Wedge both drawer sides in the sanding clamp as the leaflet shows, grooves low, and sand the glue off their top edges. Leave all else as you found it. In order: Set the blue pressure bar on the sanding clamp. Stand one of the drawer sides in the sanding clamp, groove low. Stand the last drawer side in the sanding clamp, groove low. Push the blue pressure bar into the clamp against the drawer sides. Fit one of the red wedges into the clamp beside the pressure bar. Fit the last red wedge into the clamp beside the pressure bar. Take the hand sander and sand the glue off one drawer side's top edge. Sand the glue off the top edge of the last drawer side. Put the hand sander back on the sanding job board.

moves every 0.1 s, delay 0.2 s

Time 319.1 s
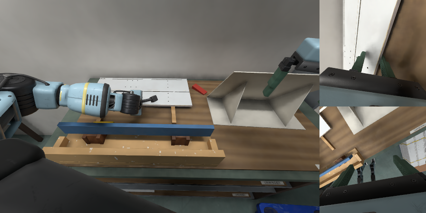C547 R583555309500600499595500468110e621516245 L472619373501568573499573432041e402556314 E518547

L500477503507500500500
L500477505510500500500
L500477506514500500500
L500483505512500500500
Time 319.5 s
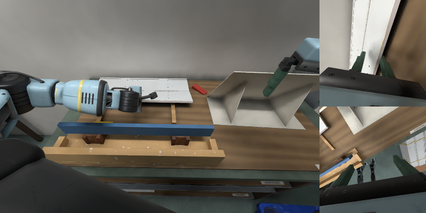C547 R583555309500600499595500468110e621516245 L472611373501563578499578437041e400554314 E518547

L500492502506500500500
hold
hold
L500500500500500500460
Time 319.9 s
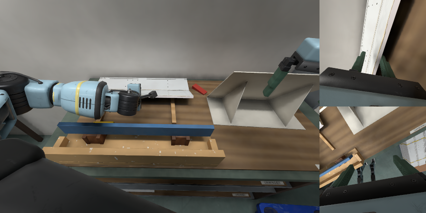C547 R583555309500600499595500468110e621516245 L472605375501552585499585448041e399554313 E518547

hold
hold
hold
hold
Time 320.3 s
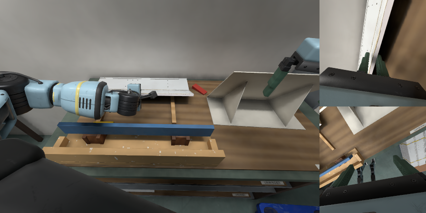C547 R583555309500600499595500468110e621516245 L472605375501552585499585448013e399554313 E518547

hold
L500497501500500500500
L500488501498500500500e499489501
L500477501494500500500
L500475499488500501500
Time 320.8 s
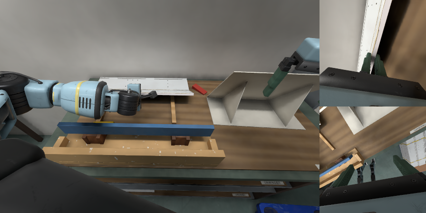C547 R583555309500600499595500468110e621516245 L472605375501553585499585447012e399554313 E518547

L500478497481500501500
L500479498478500500500
L501479498478500500500
L500480497478499500500
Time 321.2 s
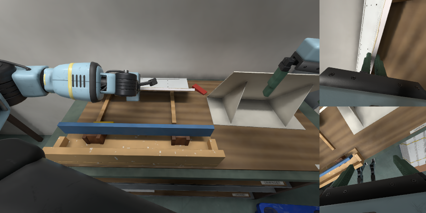C547 R583555309500600499595500468110e621516245 L472597374500570572498572430012e399545314 E518547

L500479497478499500500
L500478497478500501500
L501478497478500501500e519486506
L501478496479499500500e520488506
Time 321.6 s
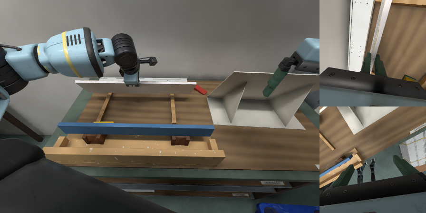C547 R583555309500600499595500468110e621516245 L472588373500591541499541409012e403538316 E518547

L501477492481499500500e519488505
L503474482489500499500
L506469472497500498500
L506469462502500498500
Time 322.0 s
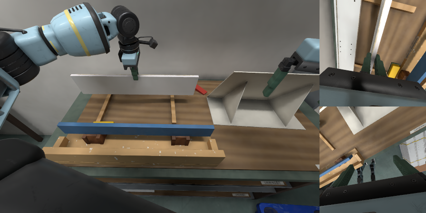C547 R583555309500600499595500468110e621516245 L472579370500600508499508400012e412533318 E518547

L506469457505500497500
L505471453507501497500
L504474451506501498500e483487490
L502477449505500498500e485486490
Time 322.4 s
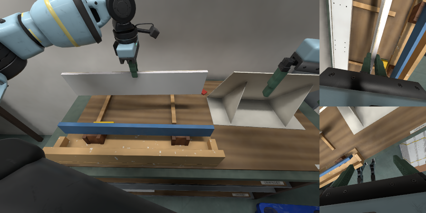C547 R583555309500600499595500468110e621516245 L475566355504599509500509400012e406528316 E518547

L501479448e488486491
L499485445501501500500e491489493
L499491445499501501500e495489495
L499504446494501503500
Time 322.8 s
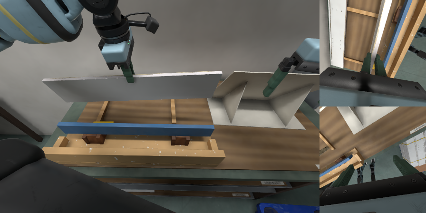C547 R583555309500600499595500468110e621516245 L476556333507598517500517401012e399522312 E518547

L499515450491501504500
L501528465489500504500
L503536480490500504500
L502539489494500503500e504515506
